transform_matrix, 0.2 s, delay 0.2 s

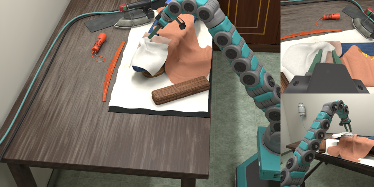R 695 -214 951, 56 -18 -81, -30 -95 1, 34. Camera 426 1395 2047, 16 -72 -67, -99 -15 -7
matrix: 0.770 -0.304 0.561 0.695 -0.242 -0.953 -0.183 -0.214 0.590 0.005 -0.807 0.951; gripper: 0.034

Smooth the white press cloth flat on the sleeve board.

matrix: 0.772 -0.305 0.558 0.708 -0.243 -0.952 -0.184 -0.229 0.588 0.007 -0.809 0.940; gripper: 0.000
